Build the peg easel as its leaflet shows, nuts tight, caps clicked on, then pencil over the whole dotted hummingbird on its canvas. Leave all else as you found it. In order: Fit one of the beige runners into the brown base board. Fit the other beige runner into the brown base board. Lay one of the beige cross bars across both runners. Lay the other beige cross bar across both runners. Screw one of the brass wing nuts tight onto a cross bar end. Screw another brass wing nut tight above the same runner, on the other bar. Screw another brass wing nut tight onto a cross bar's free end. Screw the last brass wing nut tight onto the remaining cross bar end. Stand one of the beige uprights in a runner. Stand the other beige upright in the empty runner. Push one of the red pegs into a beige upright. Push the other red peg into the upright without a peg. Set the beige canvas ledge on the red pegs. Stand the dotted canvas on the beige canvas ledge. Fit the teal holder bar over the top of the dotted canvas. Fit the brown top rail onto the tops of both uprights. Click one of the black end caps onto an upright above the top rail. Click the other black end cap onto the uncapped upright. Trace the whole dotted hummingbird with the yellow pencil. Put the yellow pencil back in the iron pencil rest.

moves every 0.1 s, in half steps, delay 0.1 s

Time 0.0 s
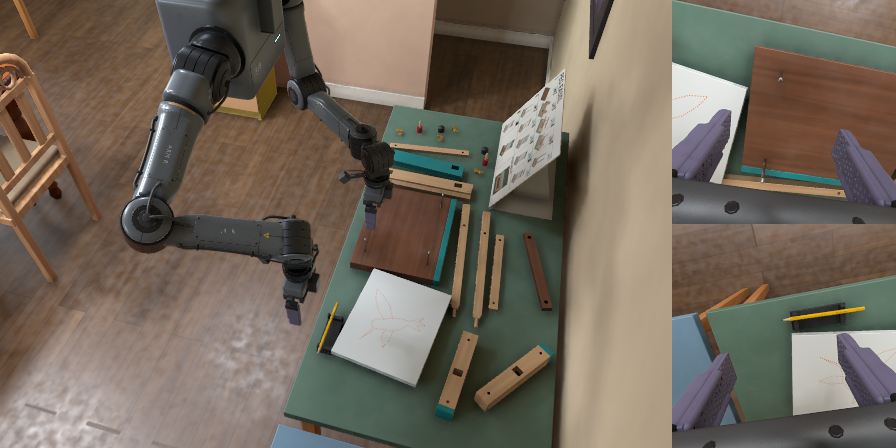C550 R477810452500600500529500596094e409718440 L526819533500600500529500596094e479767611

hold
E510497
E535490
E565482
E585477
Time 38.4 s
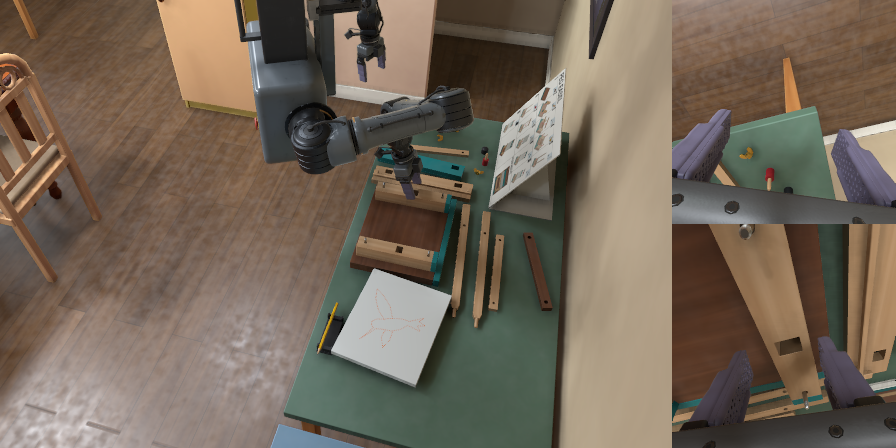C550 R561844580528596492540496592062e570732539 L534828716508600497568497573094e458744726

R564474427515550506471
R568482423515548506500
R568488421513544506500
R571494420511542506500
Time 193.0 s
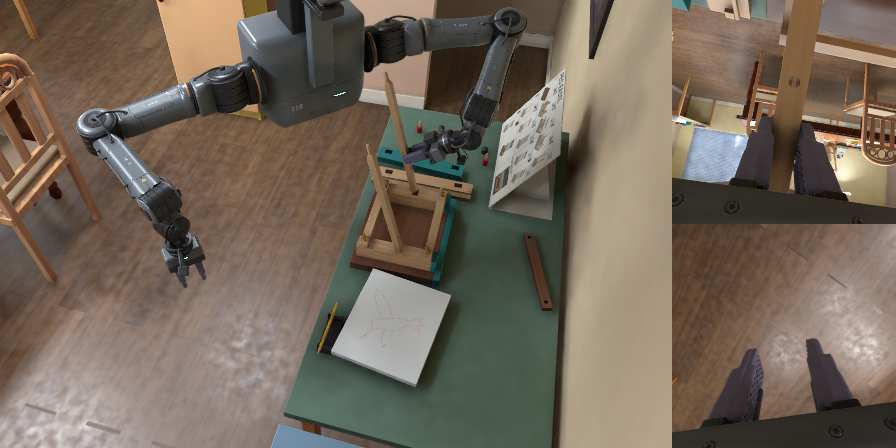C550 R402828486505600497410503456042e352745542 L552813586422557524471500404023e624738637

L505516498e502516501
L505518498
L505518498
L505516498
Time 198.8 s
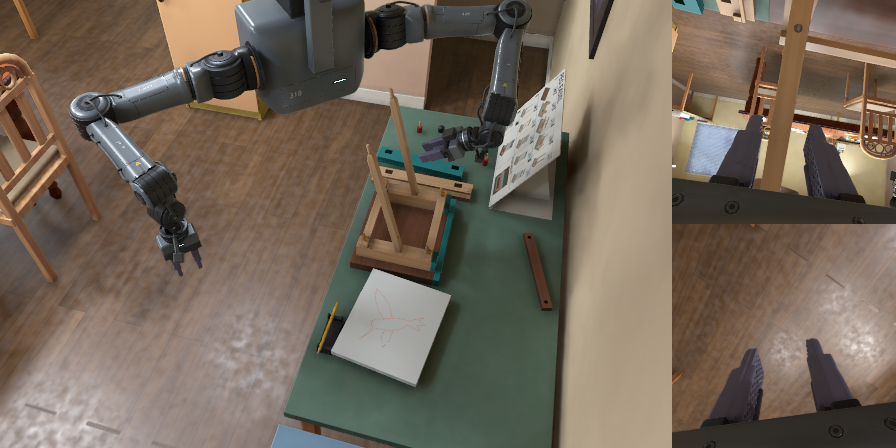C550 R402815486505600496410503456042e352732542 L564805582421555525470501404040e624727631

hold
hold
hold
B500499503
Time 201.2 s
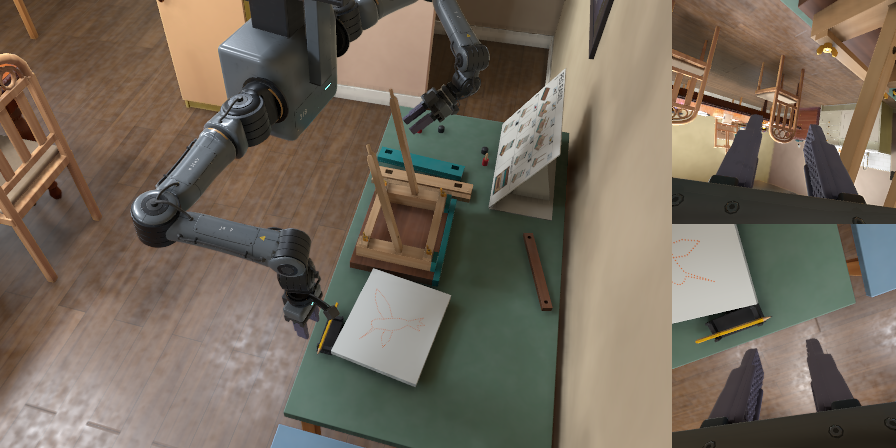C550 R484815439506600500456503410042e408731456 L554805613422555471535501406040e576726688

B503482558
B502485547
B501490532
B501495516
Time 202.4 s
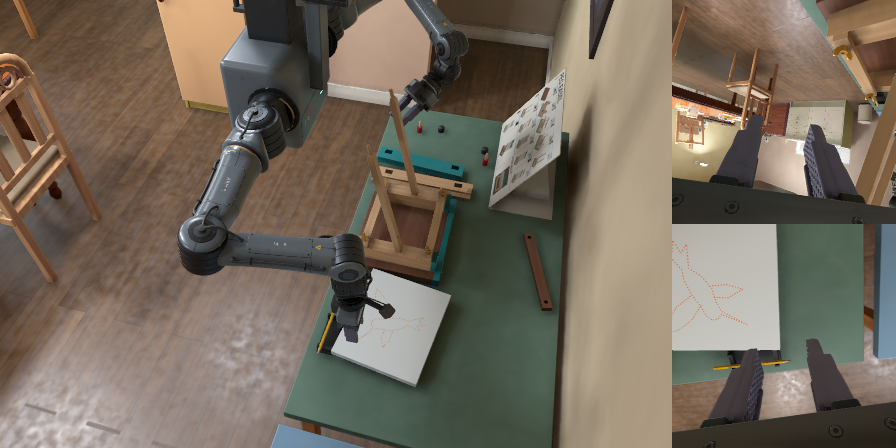C550 R508815437506600501473503404042e434731437 L547806621429556458551501414040e551726698

L581542511518498478500
L596550514521496473500
L603552515523494472500
L603552517523494472500e534494460
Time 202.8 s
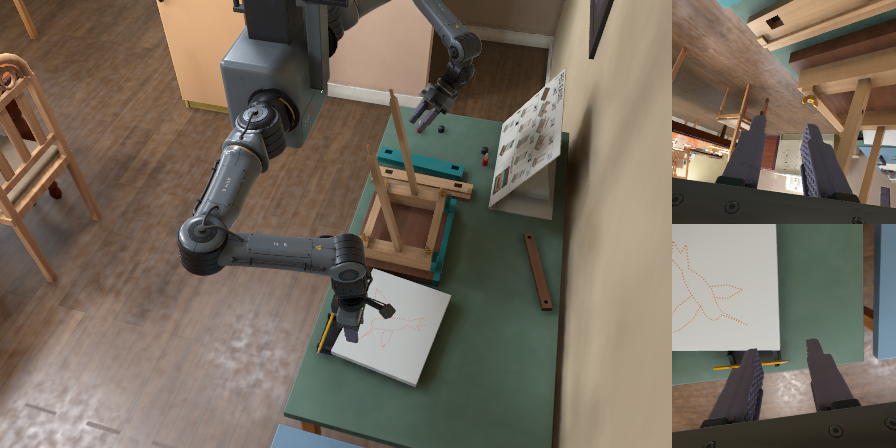C550 R508815437506600501473503404042e434731437 L565815623441573465554504416030e557725692

L605552516522494470500e531498459
L607552515522492468500e527510465
L605552516522492468500
L604552518522492470500
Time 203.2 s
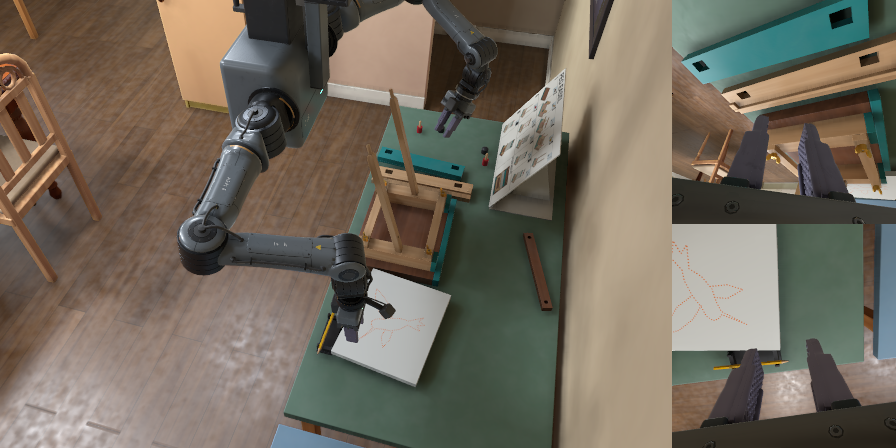C550 R508815437506600501473503404042e434731437 L588827627460588476559505420030e564726683

L606550518522492468500
L608550517520492469500
L608550517520492469500
L603548517520492469500
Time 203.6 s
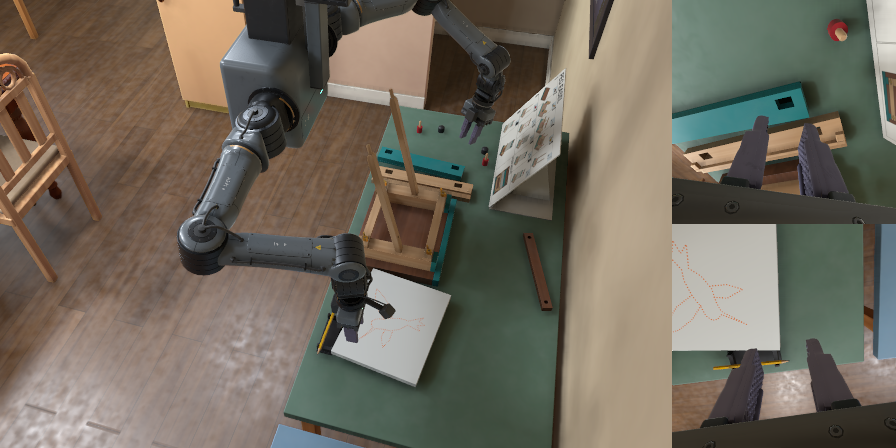C550 R508815437506600501473503404042e434731437 L612838631481598489565504424030e570729673

L588540513517494472500e515532460
L568530511512496478500
L538518507507496488500
L513506502
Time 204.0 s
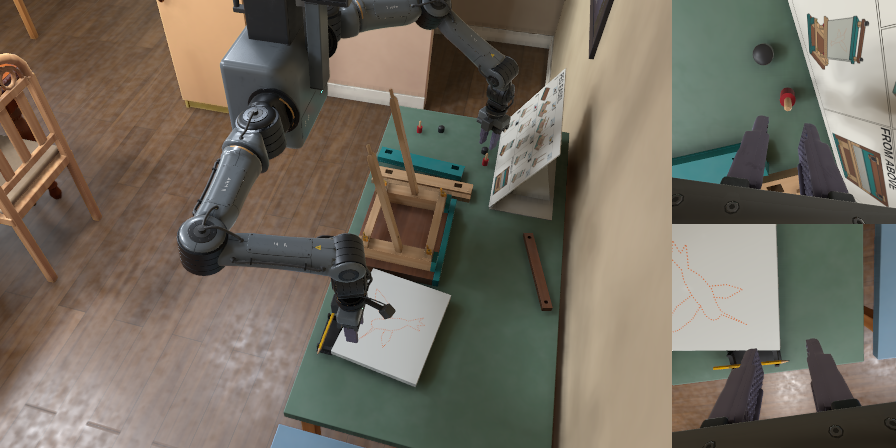C550 R508815437506600501473503404042e434731437 L629845634499600500568500427030e573735663

hold
hold
L500510500
L500522500
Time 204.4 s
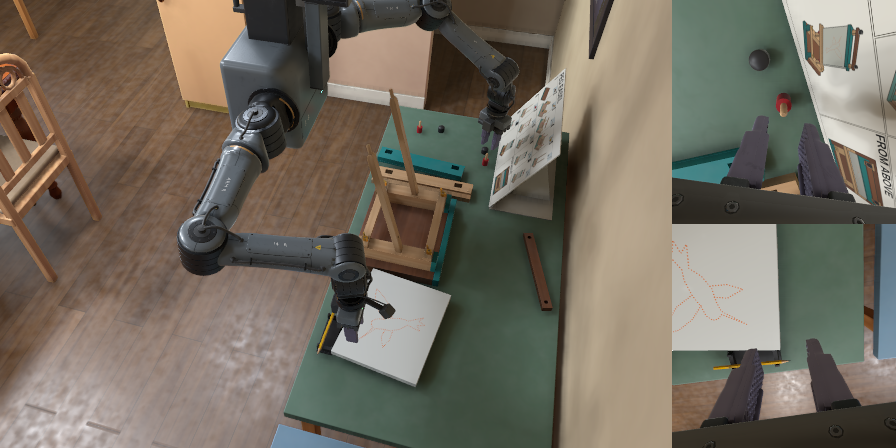C550 R508815437506600501473503404042e434731437 L629846634500600500569500427030e573736662

L498540501
L499554502
L500554500
L500544500
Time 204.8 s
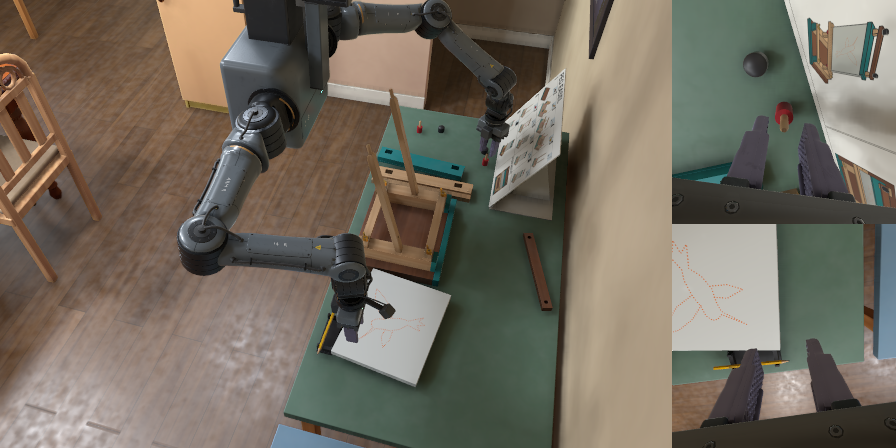C550 R508815437506600501473503404042e434731437 L629856634500600500569500427030e574742659

L500530500
L500518500
L500506500
hold
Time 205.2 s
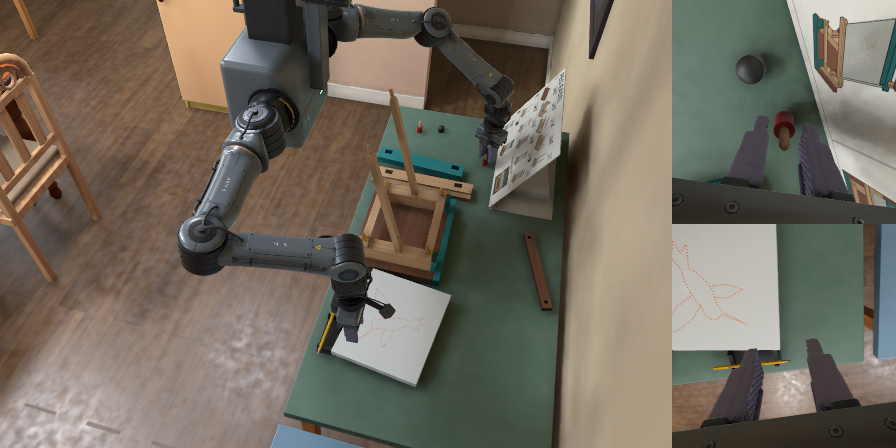C550 R508815437506600501473503404042e434731437 L629861634500600500569500427030e573747656

hold
L500500500500502500470
hold
hold
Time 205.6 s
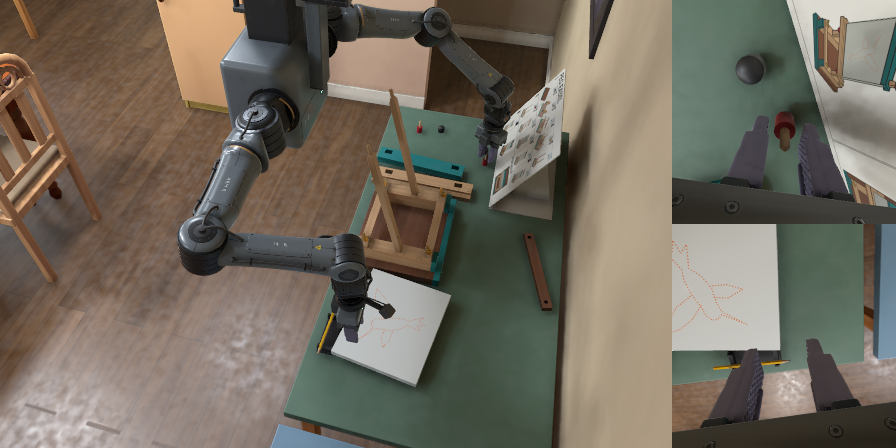C550 R508815437506600501473503404042e434731437 L629861634500600500568500427029e573747657

hold
hold
hold
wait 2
R501504529510506497500 L500490500
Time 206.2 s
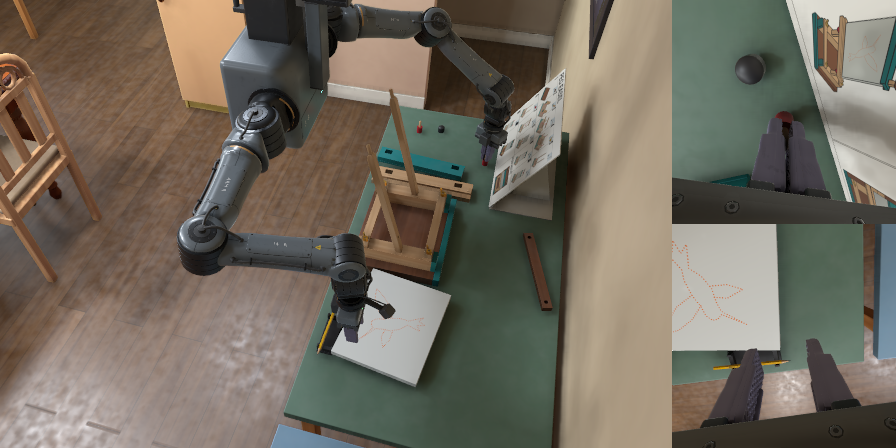C550 R508815437506600501473503404042e434731437 L629861634500600500568500427007e573747656

R502508562520512496500 L500478500
R503514593528516496500 L496462501499498498500
R506516609534520494494 L489450497496496499500
R507514617538520495500 L462448491485488500500
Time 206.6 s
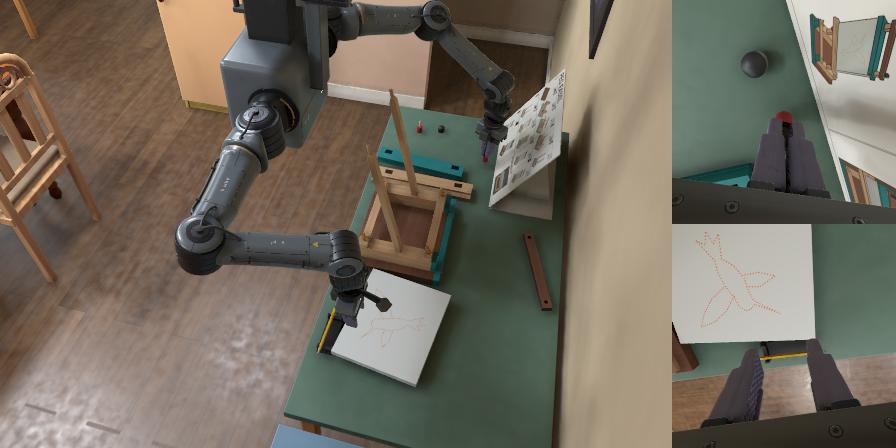C550 R509817452510598516464519409042e432731438 L629855634501600499569499427007e573743660

R505514618541520496500 L435454484475482499500
R503514620541520498500 L416460480468476499500e442478618
R505512618540520500500 L406462474463472501500e431488615
R506512615540518502500 L404464467459472504500e423496605
